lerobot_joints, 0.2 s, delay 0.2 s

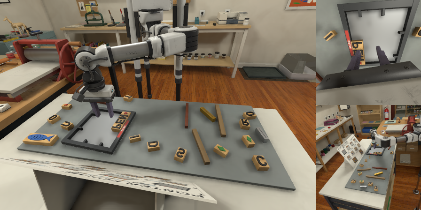R joints -39 93 91 100 87 88 113, 745 -102 97, 1 0 -100, 10 -100 0, 45. Torso joints 650. Base. Camera 1160 203 469, -79 -16 -59, -17 98 -4
{"j1.pos": -38.7, "j2.pos": 93.2, "j3.pos": 91.3, "j4.pos": 100.5, "j5.pos": 87.4, "j6.pos": 88.1, "j7.pos": 112.8, "grip.pos": 41, "t1.pos": 650.0, "forward.pos": 0.0, "left.pos": 0.0, "turn_left.pos": 0.0}

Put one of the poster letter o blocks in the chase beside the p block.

{"j1.pos": -22.6, "j2.pos": 94.5, "j3.pos": 91.7, "j4.pos": 93.1, "j5.pos": 85.8, "j6.pos": 88.3, "j7.pos": 76.1, "grip.pos": 41, "t1.pos": 650.0, "forward.pos": 0.0, "left.pos": -0.1, "turn_left.pos": 0.0}
